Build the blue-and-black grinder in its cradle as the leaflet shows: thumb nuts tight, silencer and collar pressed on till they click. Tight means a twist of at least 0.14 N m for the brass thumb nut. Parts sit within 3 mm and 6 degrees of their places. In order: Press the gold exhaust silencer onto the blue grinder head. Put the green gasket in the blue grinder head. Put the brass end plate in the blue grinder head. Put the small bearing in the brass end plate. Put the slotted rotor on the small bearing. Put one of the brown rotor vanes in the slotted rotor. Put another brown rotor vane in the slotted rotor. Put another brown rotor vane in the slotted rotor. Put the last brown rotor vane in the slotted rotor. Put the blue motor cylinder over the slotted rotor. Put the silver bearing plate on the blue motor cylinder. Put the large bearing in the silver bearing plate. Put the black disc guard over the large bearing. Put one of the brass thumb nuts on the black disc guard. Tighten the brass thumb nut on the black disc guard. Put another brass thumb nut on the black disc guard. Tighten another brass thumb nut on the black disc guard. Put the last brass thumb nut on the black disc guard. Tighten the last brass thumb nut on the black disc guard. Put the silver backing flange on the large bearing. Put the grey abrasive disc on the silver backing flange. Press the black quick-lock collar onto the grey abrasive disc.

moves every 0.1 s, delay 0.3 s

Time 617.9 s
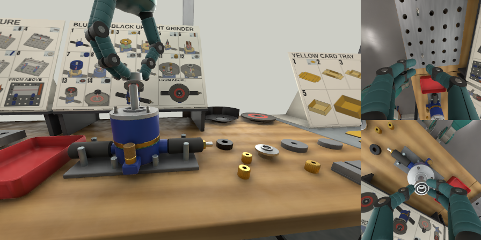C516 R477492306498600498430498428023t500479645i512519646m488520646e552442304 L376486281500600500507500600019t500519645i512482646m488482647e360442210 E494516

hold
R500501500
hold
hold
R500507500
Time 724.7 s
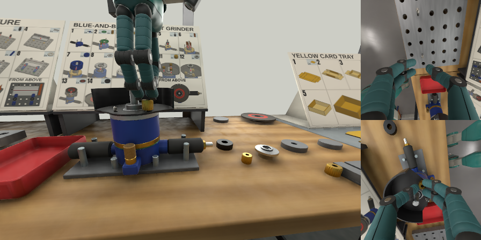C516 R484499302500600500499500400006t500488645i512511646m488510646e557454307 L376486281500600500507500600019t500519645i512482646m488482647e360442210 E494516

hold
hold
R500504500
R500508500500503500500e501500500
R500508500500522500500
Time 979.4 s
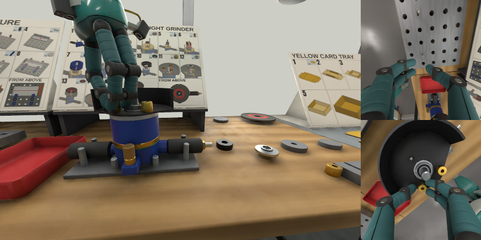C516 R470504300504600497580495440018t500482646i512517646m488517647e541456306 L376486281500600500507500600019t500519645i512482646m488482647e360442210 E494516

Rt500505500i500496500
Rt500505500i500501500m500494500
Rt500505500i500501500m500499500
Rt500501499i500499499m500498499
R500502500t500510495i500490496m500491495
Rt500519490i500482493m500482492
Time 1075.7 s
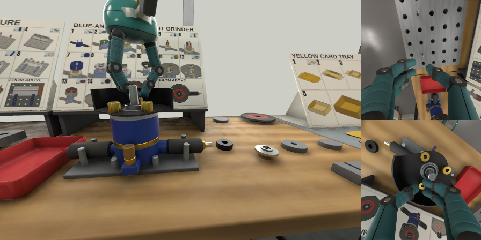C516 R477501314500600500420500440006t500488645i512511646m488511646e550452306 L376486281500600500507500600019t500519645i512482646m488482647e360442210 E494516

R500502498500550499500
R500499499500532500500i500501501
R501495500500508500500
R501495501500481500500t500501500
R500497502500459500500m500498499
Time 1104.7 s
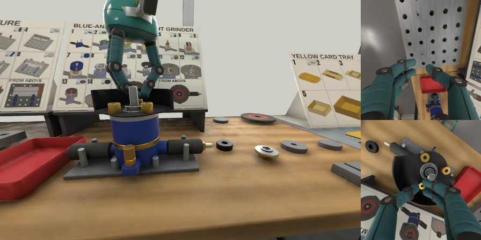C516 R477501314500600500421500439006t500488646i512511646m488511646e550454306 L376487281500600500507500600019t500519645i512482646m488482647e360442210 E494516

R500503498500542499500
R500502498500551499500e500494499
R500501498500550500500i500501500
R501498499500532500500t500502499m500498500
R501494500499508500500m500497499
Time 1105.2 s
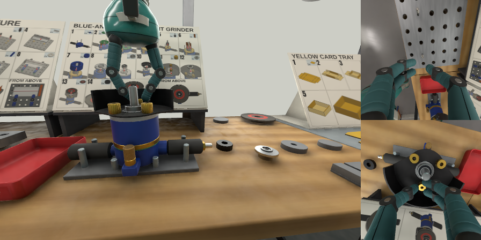C516 R477502314500600500406500467007t500487646i512510646m488512647e550455307 L376487281500600500507500600019t500519645i512482646m488482647e360442210 E494516

R500494501499480500500t500502499m500495499
R500497501500458500500
R500500502500449500500t500500501m500499500
R500501502500451500500t500499500e499504501
R500505501500469500500m500502500
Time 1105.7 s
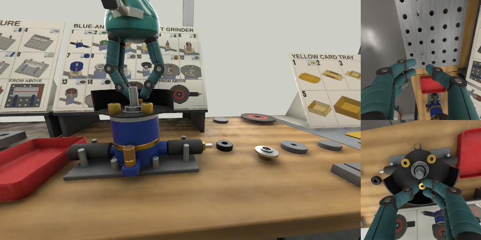C516 R477501314500600500400500501006t500488645i512511646m488511647e550453306 L376487281500600500507500600019t500519645i512482646m488482647e360442210 E494516

R500508500500492500500
R501508499500520500500
R501507499500542499500m500505503e501499500
R502506499499552499500m500506503e502495499
R502506499499551499500t500504499i500497499m500502502
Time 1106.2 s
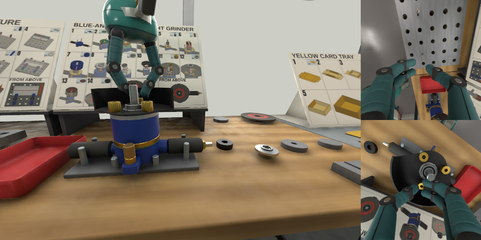C516 R476501314499600500417500444005t500487645i512511646m488507644e550454307 L376486281500600500507500600019t500519645i512482646m488482647e360442210 E494516

R502503500500533499500t500506498i500496499m500500501
R501499501500509499500i500495498m500498500
R502499503500481499500t500505498m500497500
R501499502499459500500t500496502i500503501m500501502
R500500501500449500500t500495502
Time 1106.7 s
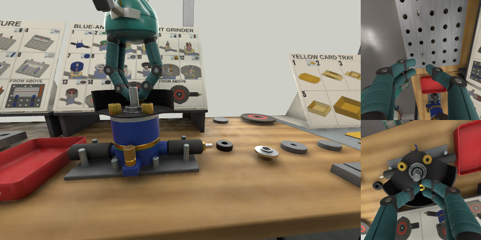C516 R476501313499600500401499512003t500490645i512510646m488510645e550453306 L376487281500600500507500600019t500519645i512482646m488482647e360442210 E494516

R499501502500451500500
R499504501500469500500m500502501
R500508500500493500500m500503501e501502501
R501508499500520500500m500505501e503498500
R502507499500542499500m500507503
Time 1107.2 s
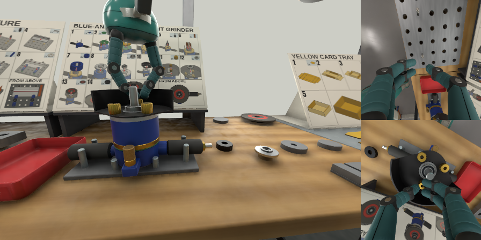C516 R477501314500600500418500442004t500489645i512511646m488508646e550455306 L376487281500600500507500600019t500519645i512482646m488482647e360442210 E494516

R502506499499552499500m500507504
R501506499499551499500m500507504
R501502500499533499500
R502499501500509499500m500507504
R502499503500481499500m500506504
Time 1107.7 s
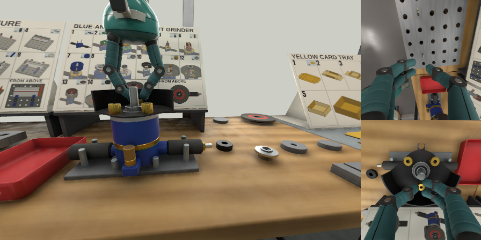C516 R476501313499600500400499495005t500488645i512511646m488509644e550454307 L376487281500600500507500600019t500519645i512482646m488482647e360442210 E494516

R501500503500459500500e500499500
R499500502500450500500m500499500
R500500501500451500500m500496498
R500504501500469500500
R500508501500492500500
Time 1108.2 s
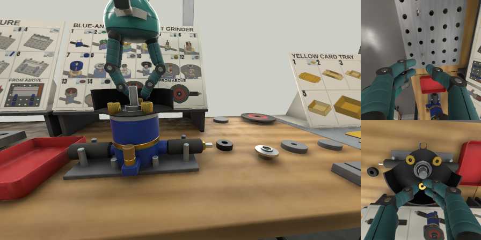C516 R477501314500600500404500472008t500488645i512511646m488516649e550453306 L376486281500600500507500600019t500519645i512482646m488482647e360442210 E494516

R500506499500520500500m500498499
R500503498500542500500
R500502498500552500500e500496500
R500501498500550499500
R500497499500532499500i500501501m500497500
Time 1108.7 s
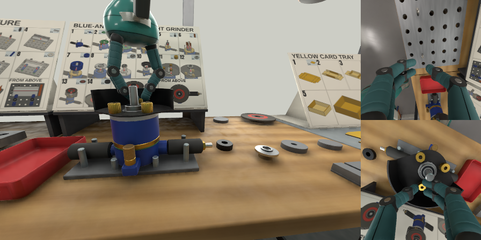C516 R477502314500600500409500458008t500487646i512511646m488513647e550455307 L376486281500600500507500600019t500519645i512482646m488482647e360442210 E494516

R500493500500508500500t500502500m500496499
R501495500500480501500m500495499
R501498501500459500500t500501500m500498499e501501500
R500500502500449500500
R499501501499450500500m500499500
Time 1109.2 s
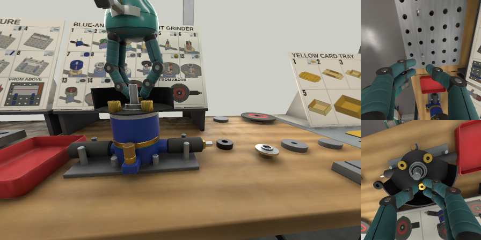C516 R477500314500600500400500508006t500488646i512511647m488511647e550453306 L376486281500600500507500600019t500519645i512482646m488482647e360442210 E494516

R500505501500469500500m500501500
R500508500500492500500
R501506500500520500500e501499500
R501503499500542500500e502494499
R500503498500552499500
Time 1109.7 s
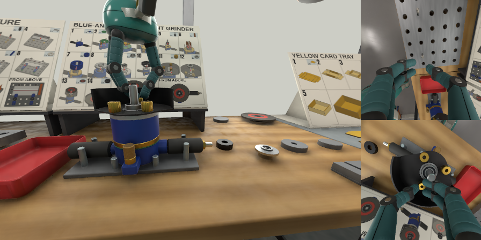C516 R477501314500600500420500440006t500488646i512511647m488510646e550455307 L376486281500600500507500600019t500519645i512482646m488482647e360442210 E494516

R500502498500551499500
R500498499500532500500m500498500
R500494500500508500500t500501499m500497500
R500494500500480500500i500500499m500496499
R500498501500459500500
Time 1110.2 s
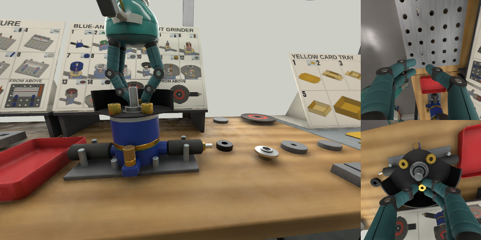C516 R477503313500600500400500510009t500487646i512511647m488514647e550454306 L376487281500600500507500600019t500519645i512482646m488482647e360442210 E494516

R500500502499449500500m500499500
R500501502499451500500e499503501
R500504501500469501500
R500507500500492500500i500500501
R500505499500520500500m500501500
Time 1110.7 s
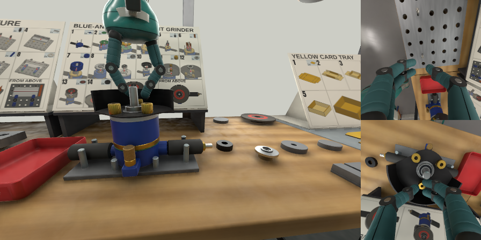C516 R477501314500600500407500463006t500488645i512511646m488510646e550455306 L376487281500600500507500600019t500519645i512482646m488482647e360442210 E494516

R501504498500542500500
R501503498500552499500e502495499
R500502498500551499500t500501500
R500498499500532500500m500497499
R500495500500508500500i500501500
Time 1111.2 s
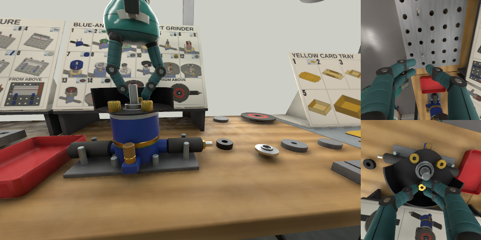C516 R477502314500600500403500476007t500487645i512510646m488513647e550455307 L376486281500600500507500600019t500519645i512482646m488482647e360442210 E494516

R501494501500480500500t500502500m500496499
R500497501500458500500t500501500
R500500502500449500500m500499500
R500500502500451500500t500499500e500501500
R500500501500469500500
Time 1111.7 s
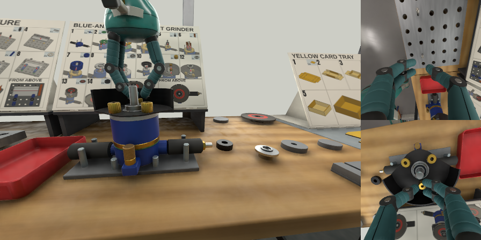C516 R477500314500600500400500492006t500488645i512511647m488511647e550454306 L376486281500600500507500600019t500519645i512482646m488482647e360442210 E494516

R500500500500489500500
hold
hold
R500500500501512502500t500495500i500505500m500506500
R500500500503523504500
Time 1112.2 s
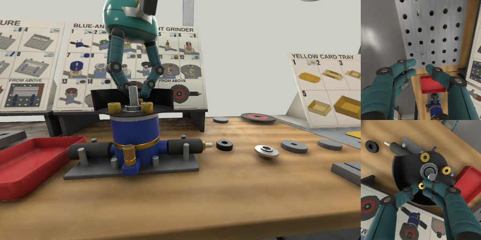C516 R477501314500600500421500439006t500488645i512511647m488511647e550455307 L376486281500600500507500600019t500519645i512482646m488482647e360442210 E494516

R500499500504526504500i500505500
R500499500504523503500
R500500500503515502500
R500500500501507501500
hold
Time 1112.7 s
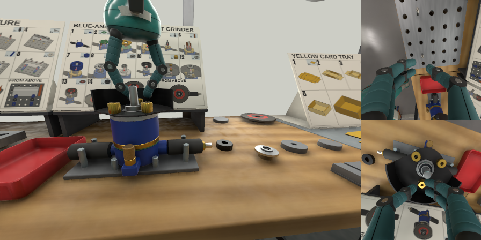C516 R477500314496600505406498466016t500483645i512516647m488516647e552455307 L376486281500600500507500600019t500519645i512482646m488482647e360442210 E494516

R500500500500501500500
hold
hold
hold
R500504499
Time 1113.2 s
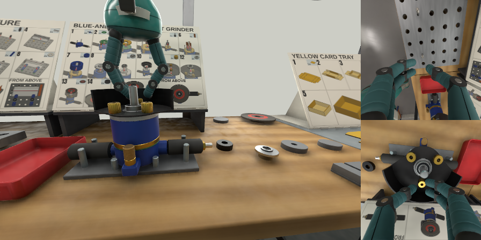C516 R477500314495600508403497477017t500483645i512517647m488516647e553454307 L376486281500600500507500600019t500519645i512482646m488482647e360442210 E494516

R500507499
R500509499
R500508499
R500505500
hold
hold
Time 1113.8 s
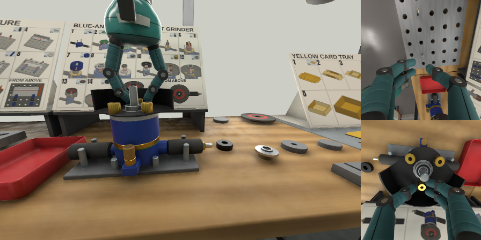C516 R477503314496600508403497477017t500483645i512517647m488516647e553456307 L376486281500600500507500600019t500519645i512482646m488482647e360442210 E494516

Rt500504500i500496500m500496500
Rt500505500i500495500m500495500
Rt500505500m500495500
Rt500500499i500495500m500495500
Rt500499500i500499500m500494500
Rt500511496i500492497m500493497
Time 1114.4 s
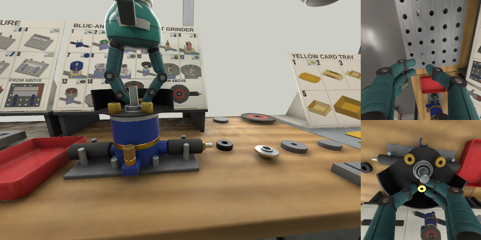C516 R477504314495600508403497477011t500485646i512514647m488513647e553456307 L376486281500600500507500600019t500519645i512482646m488482647e360442210 E494516

Rt500522490i500486493m500486493
Rt500529484i500479490m500481489
Rt500526485
Rm500482491
Rt500525486
R500500499500502500500
R500500499501516502500
